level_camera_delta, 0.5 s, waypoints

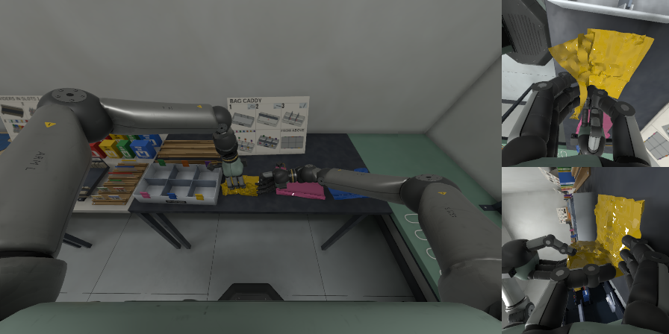R 19 601 443, -98 21 0, 21 98 0, 18, tips 0 27 111, 23 62 147, 0 63 147, -23 63 148. L -52 576 412, 14 99 -4, 0 4 100, 0, tips 0 9 145, 23 -12 147, 0 -8 147, -23 -10 147. Base. Head 0 49. Camera 1432, 0 75 66, 100 0 0

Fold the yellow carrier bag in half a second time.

R500502499500500500503t500500500i500504500m500504500r500503499 L505503539491500500500t500499500i500500500m500502499r500500500 B500500500 E501500
